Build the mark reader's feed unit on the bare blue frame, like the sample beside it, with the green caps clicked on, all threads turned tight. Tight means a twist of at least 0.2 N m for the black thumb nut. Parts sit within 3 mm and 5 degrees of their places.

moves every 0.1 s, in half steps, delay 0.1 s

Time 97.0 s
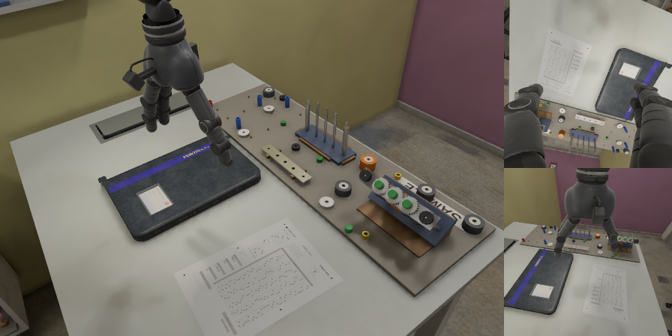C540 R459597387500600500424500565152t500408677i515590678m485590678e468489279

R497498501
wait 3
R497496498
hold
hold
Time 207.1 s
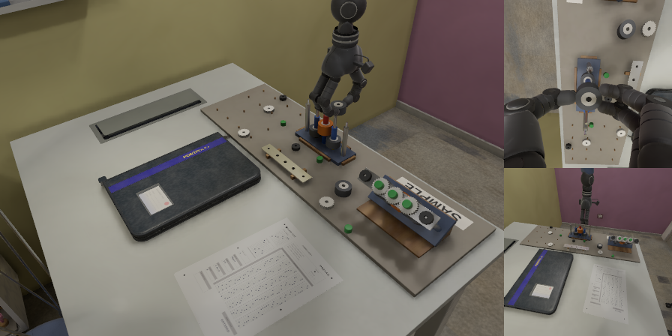C540 R541637468499600499418499443033t500471658i515526660m485526660e512517370

hold
R498496499
hold
hold
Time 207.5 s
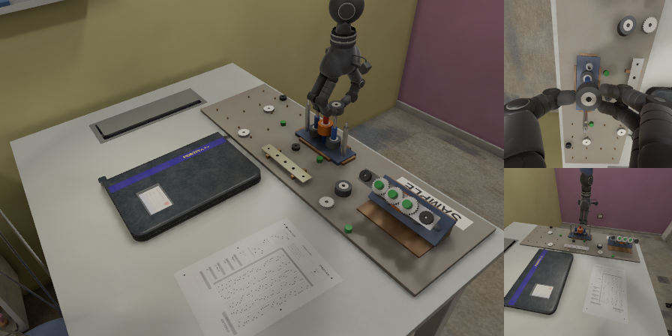C540 R540637468499600499418499443033t500471658i515526660m485526660e512517370

R498498499
R498502499
R498504499
R496506498
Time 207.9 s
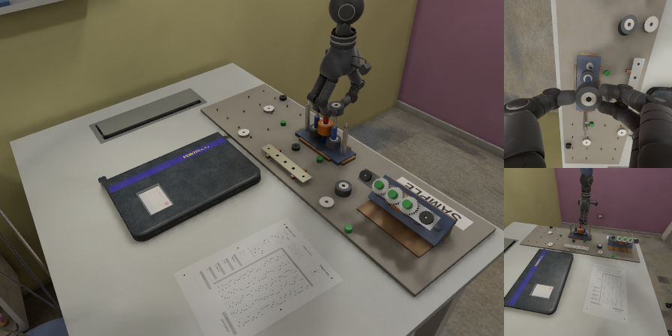C540 R541638469499600500418499443033t500471658i515526660m485526660e512517370

R496506498
R497506496
R498514499
R498524499
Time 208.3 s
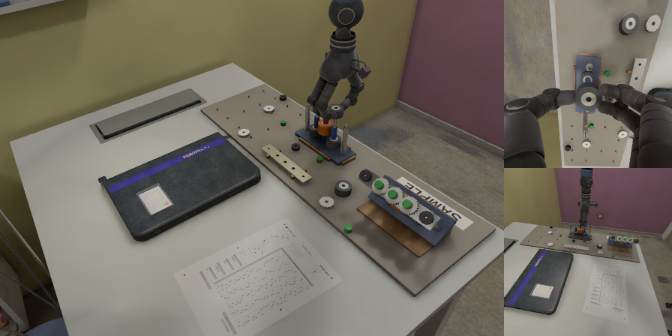C540 R540641468499600499418499443033t500471658i515526660m485526660e512518371

R498530499
R498530499
R496524498
R496516498
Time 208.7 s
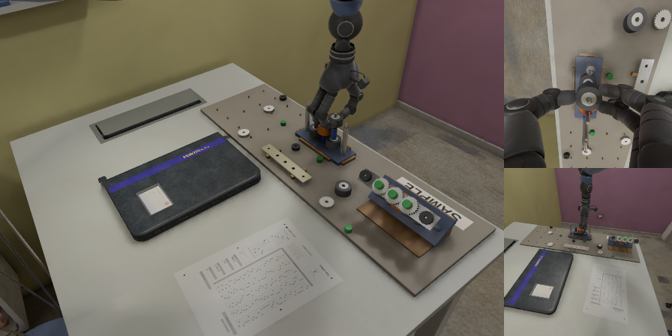C540 R541648468498600499418498443033t500471658i515526660m485526660e512520373

R496508498
hold
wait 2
R498494499t500502499i500498499m500498499
R498488499t500500499i500499500m500499500
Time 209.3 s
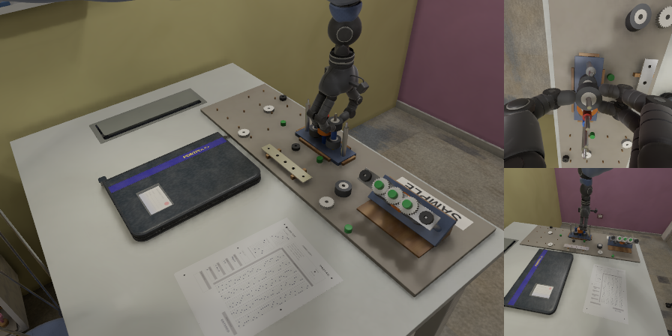C540 R541650468499600500418499443033t500471658i515526660m485526660e512521373

R496466498t500498500i500502500m500502500
R496446494t500497500i500503500m500503500
R497444470499498502500t500496500i500505500m500504500
R499454440496496503500t500495500i500506500m500506500
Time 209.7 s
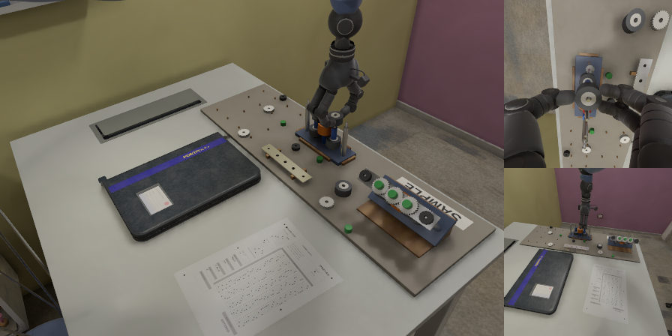C540 R540642467499600500418499443037t500468659i515528660m485528660e512518368

R500470420496496503500t500497500
R500486416498496504500
R499518422498494504500
R499548431496494503500
